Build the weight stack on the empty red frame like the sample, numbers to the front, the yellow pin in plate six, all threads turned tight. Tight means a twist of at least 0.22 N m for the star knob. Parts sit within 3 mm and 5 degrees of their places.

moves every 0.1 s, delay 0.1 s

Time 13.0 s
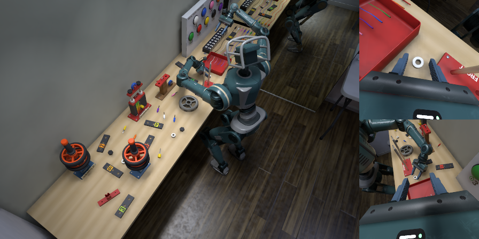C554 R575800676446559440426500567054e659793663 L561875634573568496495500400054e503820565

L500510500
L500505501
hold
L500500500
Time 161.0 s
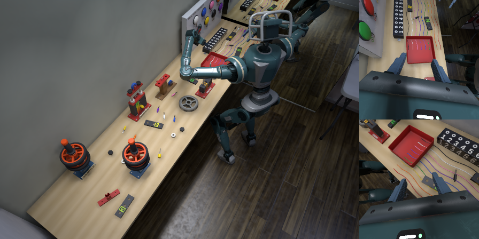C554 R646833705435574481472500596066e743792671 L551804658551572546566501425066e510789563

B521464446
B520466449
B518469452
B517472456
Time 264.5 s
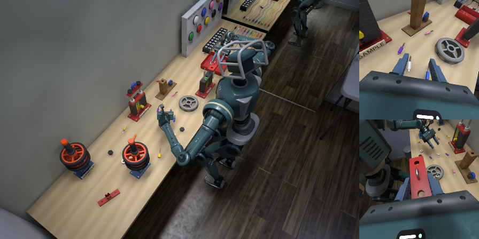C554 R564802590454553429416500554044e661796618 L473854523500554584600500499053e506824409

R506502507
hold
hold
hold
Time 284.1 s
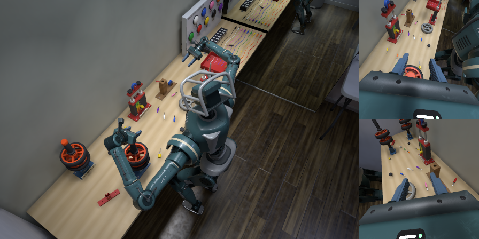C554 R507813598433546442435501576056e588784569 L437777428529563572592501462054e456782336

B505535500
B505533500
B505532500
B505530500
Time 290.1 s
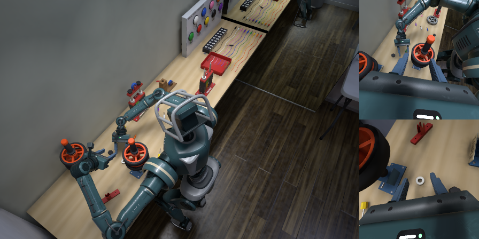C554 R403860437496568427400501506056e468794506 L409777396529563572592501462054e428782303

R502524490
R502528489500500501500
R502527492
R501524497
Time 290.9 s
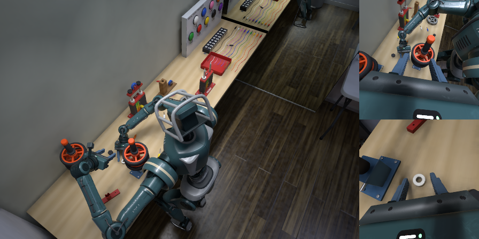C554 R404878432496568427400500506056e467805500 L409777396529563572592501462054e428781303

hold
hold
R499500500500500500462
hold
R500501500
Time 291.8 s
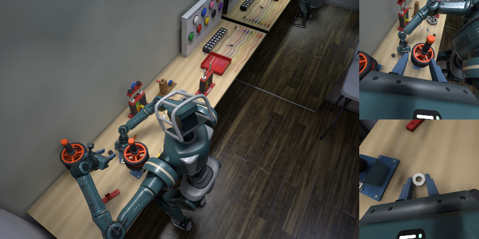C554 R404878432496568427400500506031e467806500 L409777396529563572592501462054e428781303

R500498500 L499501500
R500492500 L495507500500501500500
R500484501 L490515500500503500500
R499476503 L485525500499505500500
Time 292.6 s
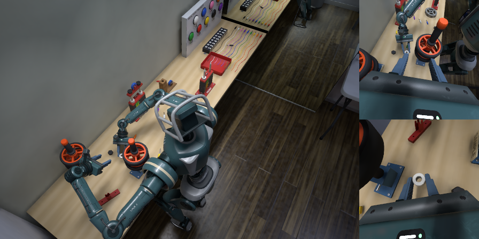C554 R403859438491568427401499512031e470792508 L398798394538565566586500450054e425786305

R505456536500508499500e520465526 L484551486499510501500
R508456539500509500500e528468529 L487552482498511501500
R511457539499508500500e531472527 L489551481498511502500
R512458539499508500500e534471524 L490551480498511502500
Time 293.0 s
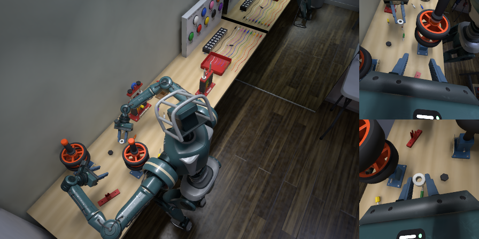C554 R406840455482568429403500524031e482778521 L392821387547567558577500436054e423791307

R515458540500509500500 L491553478498511501500
R517460539500509499500 L491551479499510502500
R518460541500510499500 L491550480499509502500
R519462541500510500500 L493545482498507501500
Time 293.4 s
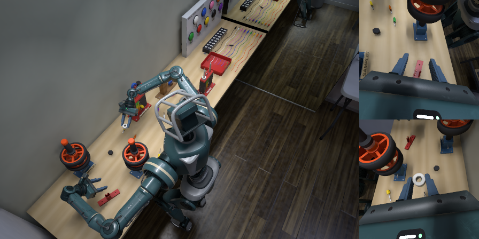C554 R411824471473568432407500537031e494769528 L389841378554568549567501426054e421798309

R520463541500509500500 L493537486498506501500
R521464541500508500500e539485508 L495527490499505501500
R522465542500508499500e538487506 L497517494
R523467541500508500500e537492505 L498509497
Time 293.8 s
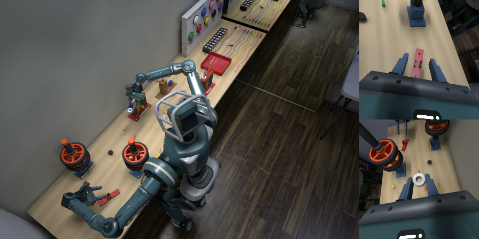C554 R421805492463568437414500551031e517760535 L386857372557569544561500420054e420807313

R522472539500507500500e533495503 L499502499
R519479533500506500500
R516483527500504500500
R512489519500503499500
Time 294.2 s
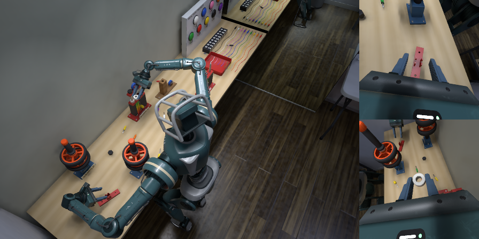C554 R430795507457568440419500559031e529759536 L386857372557570543561500421054e420807313

R508493513
R503497506500501500500
hold
R500500500
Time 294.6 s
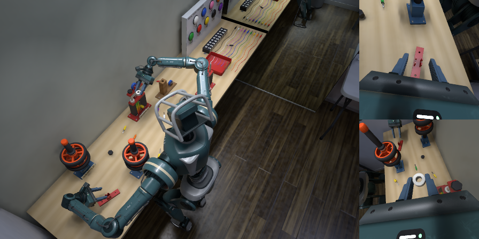C554 R432793510456568441420501561031e532760536 L386857372557570543561500421054e420807313

hold
L500502500
L500509499500501501500
L501518498
L501526497
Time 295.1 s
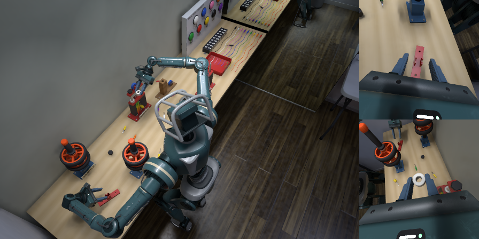C554 R432793510456568441420501561031e532760536 L386860371557570543560500420054e420808313

L501530497
L501530499
L501526500
L500519500
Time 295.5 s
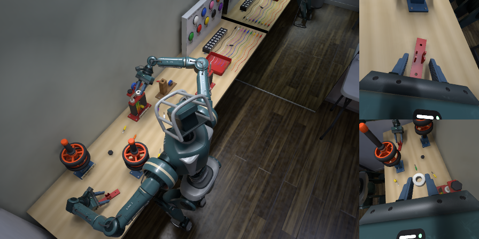C554 R432793510456568441420501561031e532760536 L386874370557570543560500420054e420814316

L499512500
L499506500
hold
hold
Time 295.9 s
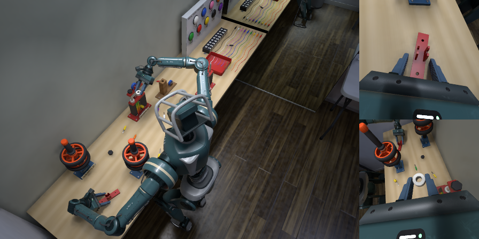C554 R432793510456568441420501561031e532760536 L386877371557570543560500420054e420816317

hold
L500500500500500500463
hold
L500501500
L500501500500500500460
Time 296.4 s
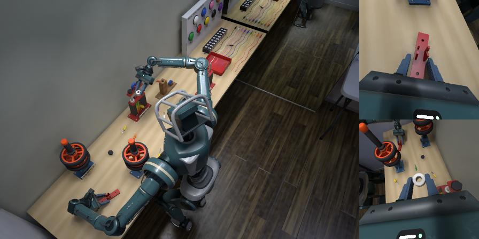C554 R432793510456568441420501561031e532760536 L386878370557570543560500420033e420816317

L500500500501500500467
L500499500
L500492500500500500500
L500484500
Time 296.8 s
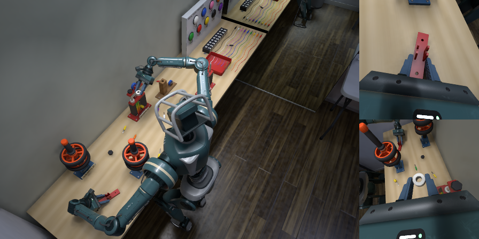C554 R432793510456568441420501561031e532760536 L386877370557570543560500420032e420816316

L500476502
L500470505
L500463511
L500459518
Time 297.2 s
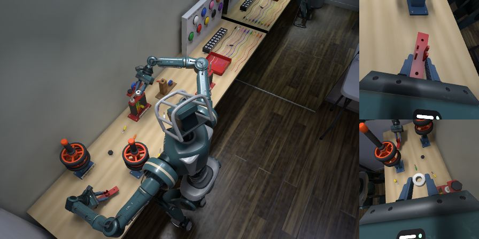C554 R432793510456568441420501561031e532760536 L386864373556571543560500420032e420810314

L500454525500498500500
L499451529500496500500e492491505
L499450532501494499500
L499452534501493499500
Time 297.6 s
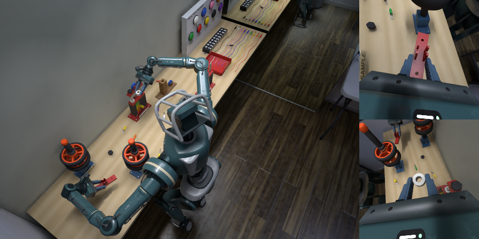C554 R432793510456568441420501560031e532760536 L386846384554571545563500423032e417808315

L499453535500492500500
L500452535500491500500
L502452535501490499500
L504453535501490499500
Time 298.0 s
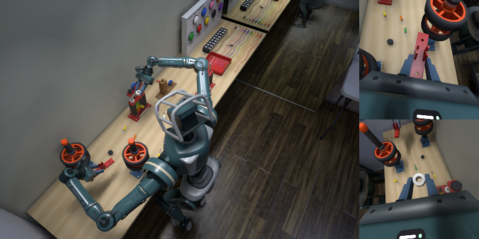C554 R432793510456568441420501561031e532760536 L385823401547571553574500433032e411807323

L507453535501490500500
L510453534500490500500
L513453531500490500500
L516452530501490500500
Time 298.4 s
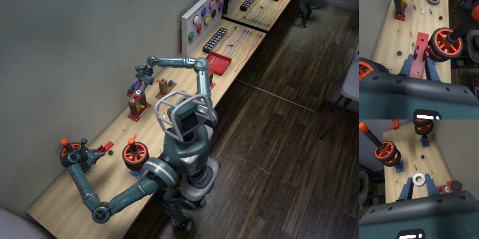C554 R432793510456568441420501561031e532760536 L389802417538571559583501445032e404804333

L518453528501489499500
L520452528501489499500
L520452526501490500500
L521452524501491500500
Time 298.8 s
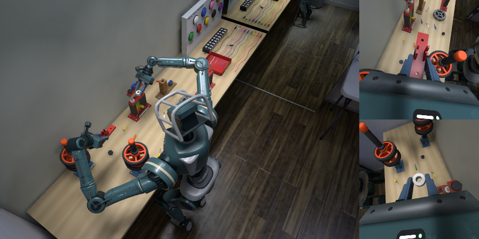C554 R432793510456568441420501561031e532760536 L396784428530571564590501457032e399798341

L523451524501491499500
L522453523501491499500e495463523
L520459520501493500500e502451504
L517466515501495500500e510444487
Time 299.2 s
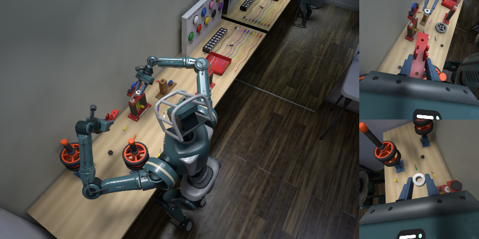C554 R432793511456568441420501561031e532760536 L406764439521570568595500469032e395785353

L514470512501495500500e517442480
L512472511501495500500e520447484
L510474510501496500500e519457491
L508479508501497500500e515470496
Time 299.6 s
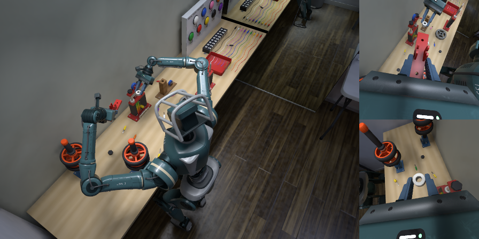C554 R432793510456568441420501560031e532760536 L412751444516571569597501476032e401760348

L506485505e510481499
L503492502e505491500
Le502497499
hold
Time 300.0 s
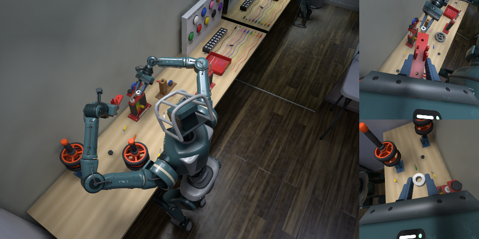C554 R432793510456568441420501561031e532760536 L414746447515570570598501478032e406751347

hold
B500499499
B499496495
B498489487
B497482478
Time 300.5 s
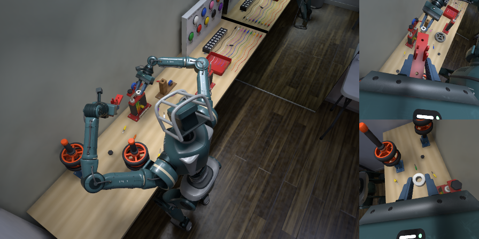C554 R434793512456568442421501561031e535760537 L415746448516570570597501477032e406751351

L503498502 B495476471
B494471466
B493469462
B493468460
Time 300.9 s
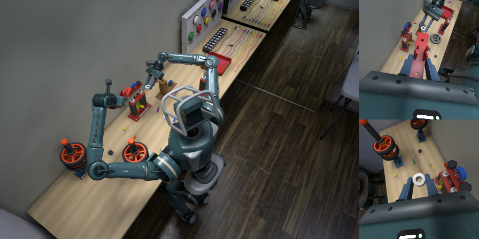C554 R452793527450568446427501568031e557760543 L428746465522570568595501468032e410751370

B493469461
B494471464
B495475470
B496480476
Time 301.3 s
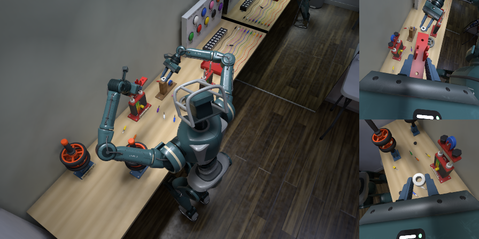C554 R476793543444568452436501577031e581760547 L445746485530570565590501457032e416751391

B498487484
B499494492
B500496495
B501492490
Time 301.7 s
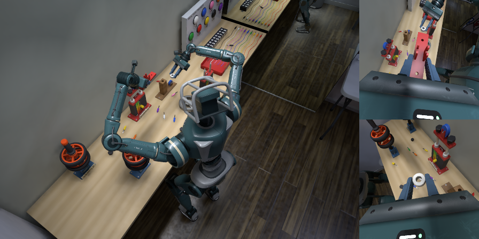C554 R486793548442568455439501579031e588760547 L452746491532570563589501454032e418751397

B502485482
B503478473
B504473466
B504469461
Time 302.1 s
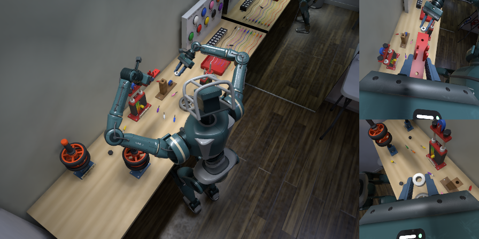C554 R498793557440568459444501583031e603760550 L460746502537570561585501448032e422751413

B504467460
B504468460
B504470462
B504473466
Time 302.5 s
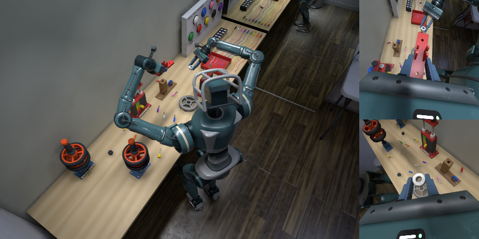C554 R524793571435568466455501589031e627760551 L480746522544570556578501438032e430751438

B503478472
B502484480
B501491489
hold
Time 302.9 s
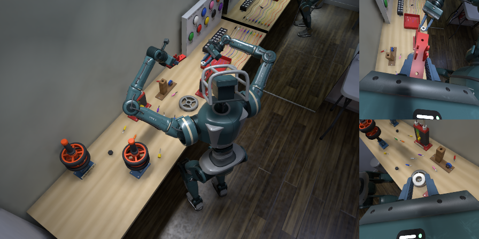C554 R541793579432568471462501592031e640760551 L493746533548570552573501432032e436751451

hold
R505503504 B500500500
R513506510500499500500
R520510517500498500500
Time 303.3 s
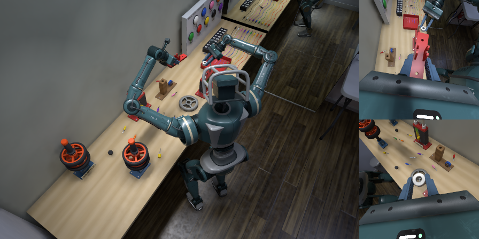C554 R542794579433568472462501592031e640760551 L493746532548570553573501432032e436751451

R524513521500497500500
R529516525500497500500
R533518528500497500500
R530516526501497500500e498507504
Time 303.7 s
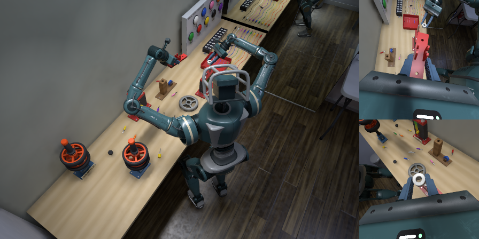C554 R554800590434568468458501591031e642767552 L493746533548570552573501432032e436751451

R524513521501497500500e496503503
R517510514
R511507509
R506503505
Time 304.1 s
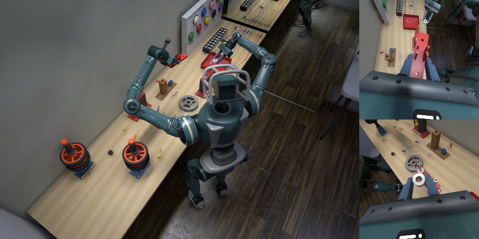C554 R564806598435568467455500589031e641768553 L493746533548570552573501432032e436751451

hold
hold
hold
hold
R499500501
